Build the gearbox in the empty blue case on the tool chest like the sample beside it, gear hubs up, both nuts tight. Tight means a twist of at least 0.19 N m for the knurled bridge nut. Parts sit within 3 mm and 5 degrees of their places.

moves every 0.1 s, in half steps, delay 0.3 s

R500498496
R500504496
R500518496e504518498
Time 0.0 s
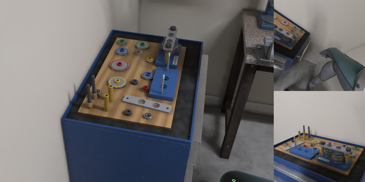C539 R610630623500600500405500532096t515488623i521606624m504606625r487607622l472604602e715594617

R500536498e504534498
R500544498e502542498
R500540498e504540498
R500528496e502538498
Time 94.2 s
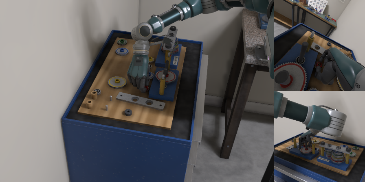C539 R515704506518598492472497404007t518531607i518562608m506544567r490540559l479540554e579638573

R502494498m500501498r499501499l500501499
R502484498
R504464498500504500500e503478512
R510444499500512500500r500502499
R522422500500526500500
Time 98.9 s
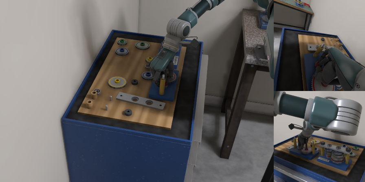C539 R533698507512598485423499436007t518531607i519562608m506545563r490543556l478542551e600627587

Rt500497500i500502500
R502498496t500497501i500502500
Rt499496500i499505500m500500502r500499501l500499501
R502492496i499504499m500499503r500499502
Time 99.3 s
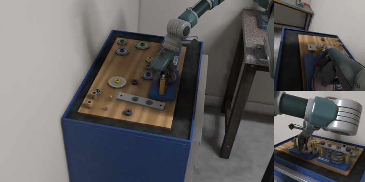C539 R533698507512598484423499436009t518530607i518564609m506545563r490543556l478542551e600627587

R502474496t499497499i499504499m500500506r500500504l501497503
R500450496m500500506r500499503l500499502
R500430498m500500506r500498507l501499505
R496420498m500499505
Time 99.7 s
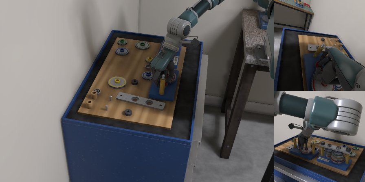C539 R533697507512598484423499436015t517526607i517568608m506544565r490542557l478541552e600627587

R486422499m500499504l501499504
R468444504500502500500r500500502
R439488510500504500500r500500502l500500502
R415526514500506500500
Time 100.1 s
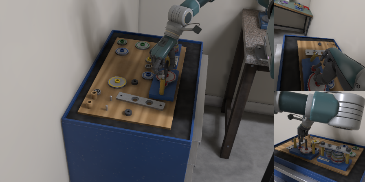C539 R533682507512598485423499436017t517524606i517570608m506544572r490540564l479540557e601623588

R407546516498506500500l500500501e446520474
R407550516498506502500
R411550516500506502500
R413548516500506502500
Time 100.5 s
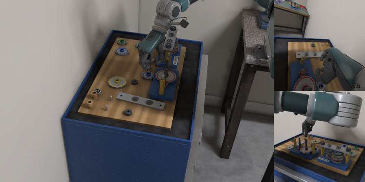C539 R519681510512598484421499438017t517524606i517570608m506543574r490540566l479539559e595623586

R413546516500506502500
R421544515502506502500
R439534510502504502500
R462522505
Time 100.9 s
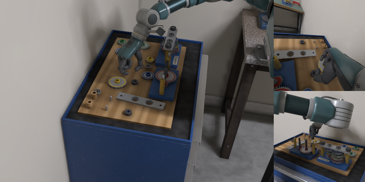C539 R499692514511598482419498442017t517524606i517570608m506543574r490540566l479539560e583628579

R484508501500502502500
hold
hold
R502512496
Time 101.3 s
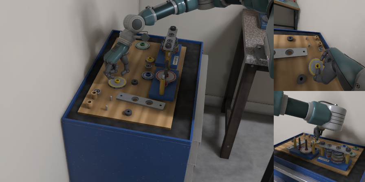C539 R487698516510598482417498444017t517524606i517570608m506543574r490540566l479539560e575633572

R502526496e496508494
R502530496
R500522498t500503500i500497500
R502516498t501505500i501495500
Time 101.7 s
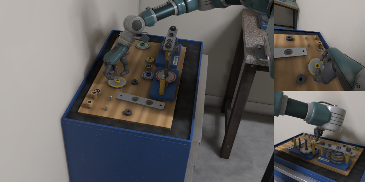C539 R487699516509598481417497444017t517524606i517570608m506543574r490540566l479539560e575634571

hold
Ri500495500
R502502496i500495500
Rt500501500i499500500
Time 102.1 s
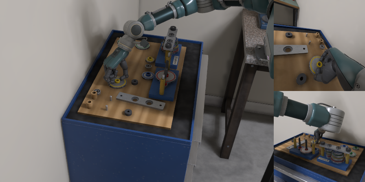C539 R487704516509598481417497444013t517527606i518566608m506543574r490540566l479539560e575636570

Rt500502500
Rt499501500i500499499
Rt500506498i502490496m500500499r500500498l500500499
Rt501514494i503482491m500500497r500500497l501500497
Rt503520489i505478486
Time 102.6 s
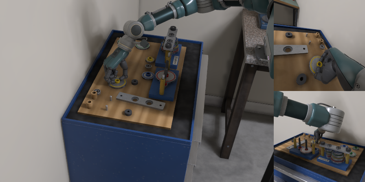C539 R487704516509598482417497444009t518530606i517565608m506543574r490540566l479539560e574636570

R504498498i504479487m500500497r500500497
R504490498t503522489i505478487m500500497r500500497l501500497
R506478498t501520490i504480488m500500497
R520460501t501516492i503483490m500500497r500500497
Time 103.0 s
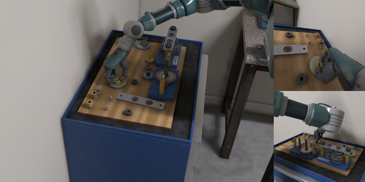C539 R487704516509598482417497444007t518531606i518562608m506543571r490540564l479539557e574636570

R540444505t501519489i504481488m500500497r500500497l500500498
R567434513t502521487i505479486m500500497l500500498
R587432518i505479485m500500497r500501497l500501498
R597434521498500500500t502522487m500500497e580456556
